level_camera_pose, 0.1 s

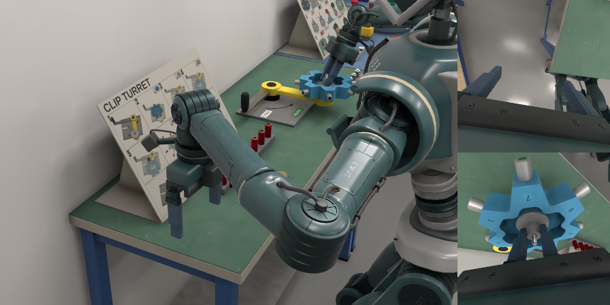R 307 688 1654, -40 91 -13, 31 0 -95, 23. L -53 618 853, -1 100 1, 53 0 85, 110. Base. Camera 798, 0 50 87, 100 -1 0
R577672663460591487531500405023 L487654463499600501553500585110 B500500500

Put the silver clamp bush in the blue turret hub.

R577672664461591487531500405042
